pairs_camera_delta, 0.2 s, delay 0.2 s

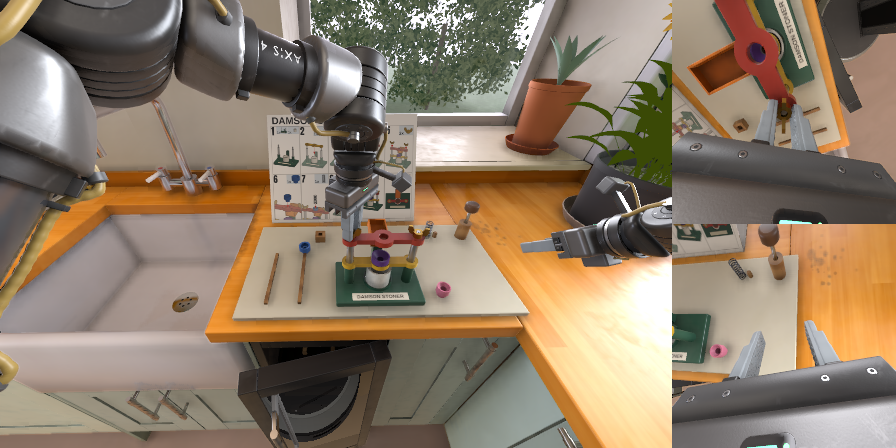R 430 44 513, -15 18 97, 97 -15 18, 52. L 32 14 505, 1 79 62, -59 50 -63, 18. Base. Camera 510, 0 -79 -62

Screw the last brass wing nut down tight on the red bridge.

R: position x=-1 y=+0 z=+0 | L: position x=-1 y=+0 z=+0 rotation rx=-0.1 ry=+0.4 rz=+0.3 grip=+35 | base forward=+0 left=+0 turn_left=+0.0
